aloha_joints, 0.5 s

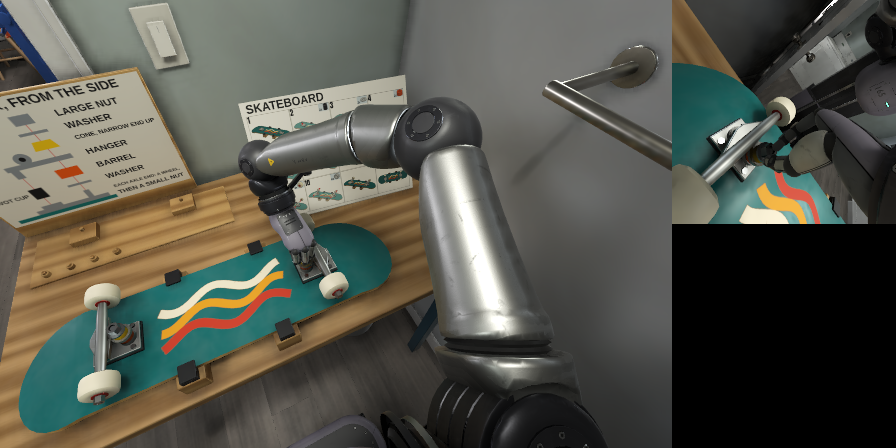R joints 113 23 46 83 139 92 30, 436 -110 127, 1 0 -100, -99 -15 -1, 4, tips 12 21 105, 15 38 99, 6 37 62, -8 33 55. Torso joints 791. Base. Head -25 52. Camera 116 -31 637, 56 -26 -79, -42 -91 0
[1.981, 0.394, 0.797, 1.444, 2.433, 1.612, 0.526, 0.05, 0.012, 0.021, 0.105, 0.015, 0.038, 0.099, 0.006, 0.037, 0.062, -0.008, 0.033, 0.055, 0.791, 0.000, 0.000, 0.000, -0.435, 0.906]

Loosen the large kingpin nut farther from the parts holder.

[1.964, 0.361, 0.796, 1.474, 2.335, 1.625, 0.382, 0.06, 0.012, 0.024, 0.105, 0.014, 0.045, 0.106, 0.006, 0.037, 0.062, -0.008, 0.033, 0.055, 0.790, 0.000, 0.000, 0.000, -0.435, 0.906]
